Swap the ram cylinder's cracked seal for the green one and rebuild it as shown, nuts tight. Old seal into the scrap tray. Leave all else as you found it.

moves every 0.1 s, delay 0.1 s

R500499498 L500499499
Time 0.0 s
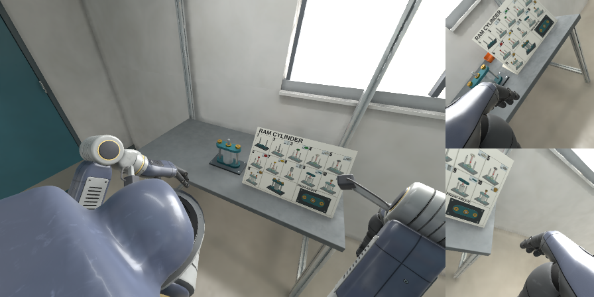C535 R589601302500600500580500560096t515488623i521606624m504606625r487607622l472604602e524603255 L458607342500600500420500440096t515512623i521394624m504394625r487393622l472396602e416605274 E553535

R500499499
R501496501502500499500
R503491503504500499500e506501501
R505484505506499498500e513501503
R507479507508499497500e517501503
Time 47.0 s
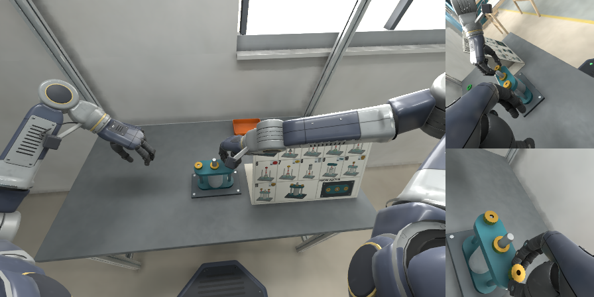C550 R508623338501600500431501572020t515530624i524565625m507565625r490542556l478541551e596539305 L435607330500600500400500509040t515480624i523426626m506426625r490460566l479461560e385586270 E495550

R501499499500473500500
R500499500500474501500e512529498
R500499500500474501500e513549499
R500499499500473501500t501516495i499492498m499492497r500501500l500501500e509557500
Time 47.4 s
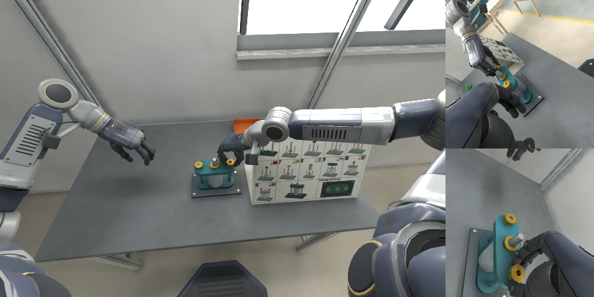C550 R508622338500600499406500534020t515529624i524564625m507565625r490542556l478541551e602550303 L435607330500600500400500509040t515480624i523426626m506426625r490460566l479461560e385586271 E495550

R500499499500478500500t501507498i499496499m500496499e502543501
R500499499500485500500t500499500i500501500m500501500r500499500l500499500
R500499499501491500500t500498500i500502500m501502500r500499500l500499500
Rt500498500i500503500m500503500
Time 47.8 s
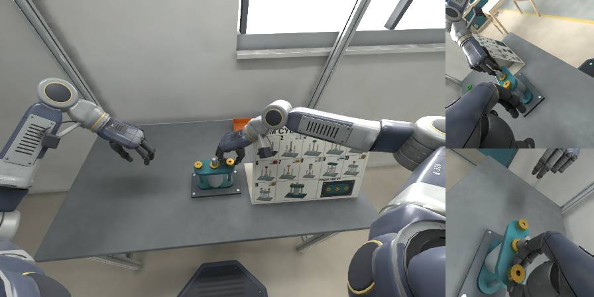C550 R508622338500600499401500511023t515527624i524566625m506566625r490542556l478541551e602561302 L435606330500600500400500509040t515480624i523426626m506426625r490460566l479461560e385586271 E495550

Rt500497500i500504500m500504500
Rt500496500i500504500m500504500r500499502l501499502
Rm500503500r500499506l501499505
R500500499500504500500r500499505e499492501
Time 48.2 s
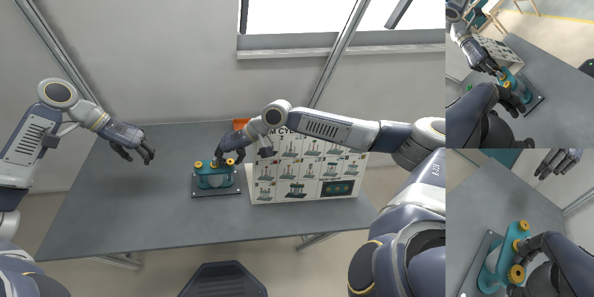C550 R508622338500600500400500510032t515524624i524570625m507570625r490541558l478540552e602562303 L435606330500600500400500509040t515480624i523426626m506426625r490460566l479461560e385586271 E495550

R501500498500515499500e500478500
R501500498500526499500r500500502l500500502
R501499498500530500500r500500502
R500499498500530500500r500500502l500500502e497480501
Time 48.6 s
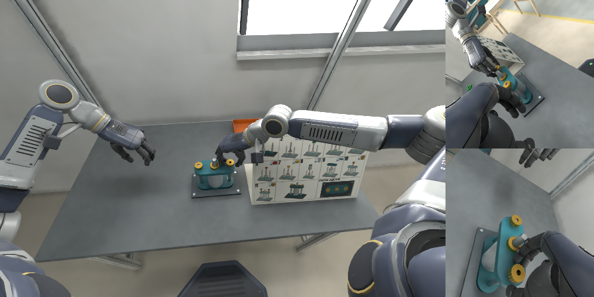C550 R508623338501600500409501541034t515522624i524571625m507571625r490540563l478540557e603551302 L435607330500600500400500509040t515480624i524426626m506426625r490460566l479461560e385586271 E495550

R500499498500530500500r500500502l500500502e496494503
R500500499500530500500r500500502
R500500500500532500500
R500499499500538500500r500500501l501499501
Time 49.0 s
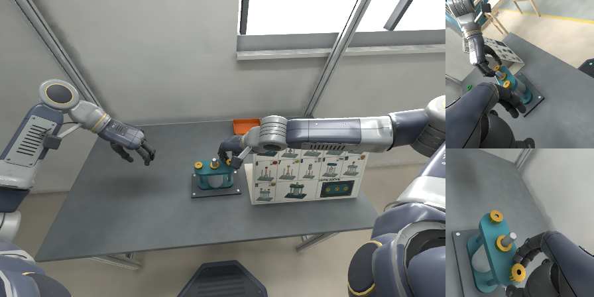C550 R508623338501600499437501578034t515522624i524571625m507571625r490540565l478540559e600551305 L435607330500600500400500509040t515480624i523426626m506426625r490460566l479461560e385586271 E495550

R499499499501543500500e472512522
R499499500501547500500
R500500500500550500500e453512526
R500500499500552499500
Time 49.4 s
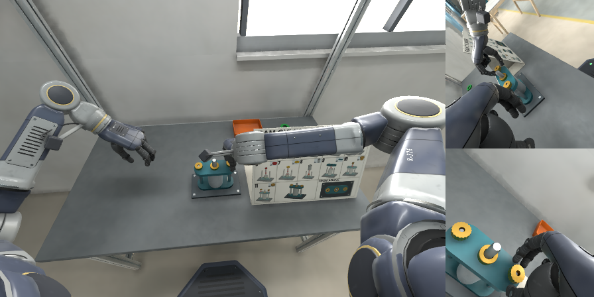C550 R508623338499600499501501600034t515522624i524571625m506571625r490540566l479539559e585557315 L435608330500600500400500509040t515480624i523426626m506426625r490460566l479461560e385587271 E495550

R500499499500553499500e447510521
R500500498499553499500e448494515 Le501500502
R501500498499552499500t500502500i500498500m500498500e450477510
R501500498499552498500t501505499m500497499e453468505
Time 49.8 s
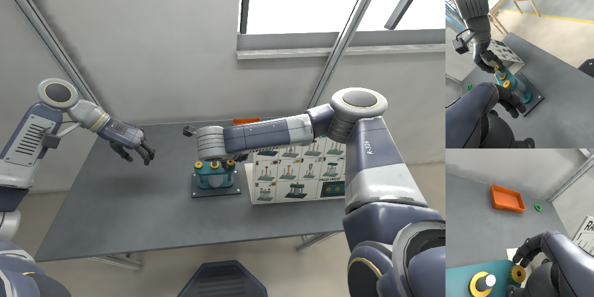C550 R507622338499600500565501576034t515522624i524571625m506571625r490540566l479539559e569558320 L435607330500600500400500509040t515480624i523426626m506426625r490460566l479461560e385586271 E495550

R501500499499552499500t500503500i500498500m500497500e457468500
R501499499500552500500t500504500i500495500m500495500e463470496
R501498499500550500500i500495500e469475494
R500498500500533500500t500504500i500495500m500495500e480487496
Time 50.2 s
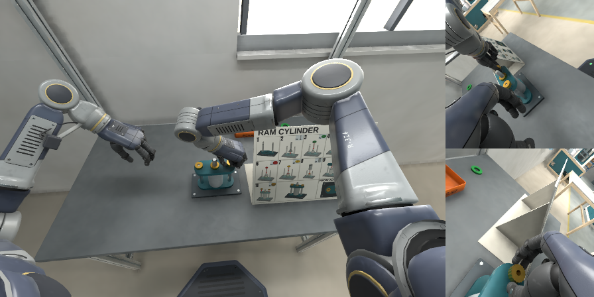C550 R508623338500600500600500507025t515527624i524566625m506566625r490540566l479539559e551544321 L435607330500600500400500509040t515480624i523426626m506426625r490460566l479461560e386587271 E495550

Rt500502500i499499500m500499500
Rt501509498i499495499m500495498r500500499l500500499
R501499498500497500500t502516495i498491497m499491496r500500497l500500497
R501499499500478500500t502519494i498490497m499490496
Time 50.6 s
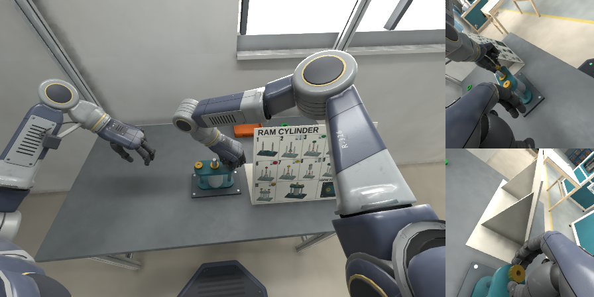C550 R507623338500600500599500488022t515528624i524565626m507566626r491540565l479539559e546540320 L435607330500600500400500509040t515480624i523426626m506426625r490460566l479461560e385586271 E495550

R501499499500455501500t502520494i498489497m499489496r500500497l501500497e509483496
R501499498500444501500t501519494r500500497
R502499498500442500500l501501498e527487496
R502499499500443500500r499500497l500500498e538495497
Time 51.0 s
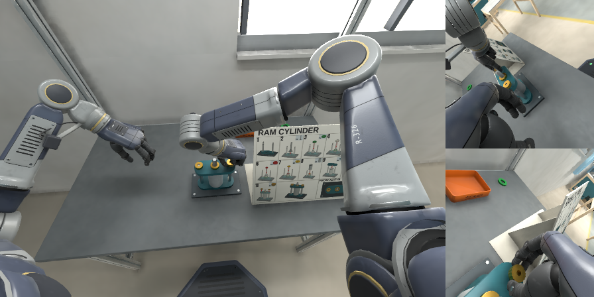C550 R508623338500600500585500553020t516529624i524564626m505564625r491540561l479539555e550535318 L435607330500600500400500509040t515480624i523426626m506426625r490460566l479461560e386587271 E495550

R501499499500443500500e547501496
R501499499500443501500r500501497l500500498
R501500499500443501500e560503485
R502499499500448501500
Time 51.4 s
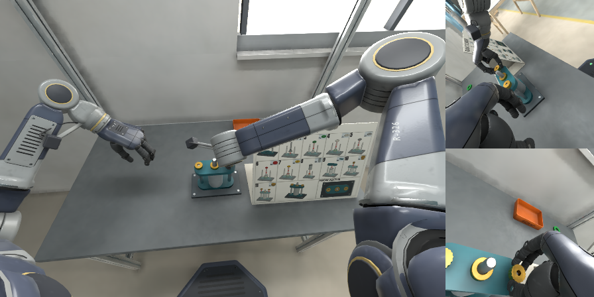C550 R508622338500600499514501599020t516529624i523564626m505564625r490540558l479539553e569533316 L435607330500600500400500509040t515480624i524426626m506426625r490460566l479461560e385587271 E495550

R502499499500454501500t500519494r499501499l500501499e550508480
R501499499500459501500e544516482
R501499499500466501500e533515485
R501499499500471501500r500501499l500501499e523511488
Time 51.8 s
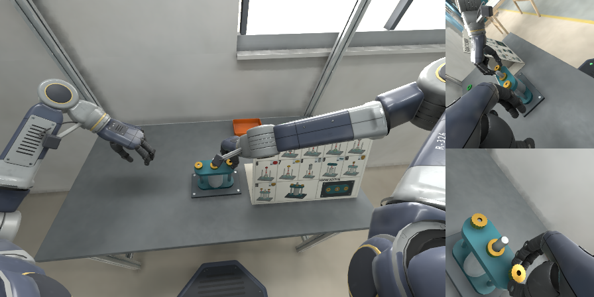C550 R508622338501600500443501582020t515529624i524564626m505564625r490541557l479540552e593538306 L435607330500600500400500509040t515480624i524426626m506426625r490460566l479461560e385586271 E495550

R501499500500473501500e515508491
R501499500499474501500e514513493
R502499500499474501500
R501499500500473501500e512527497
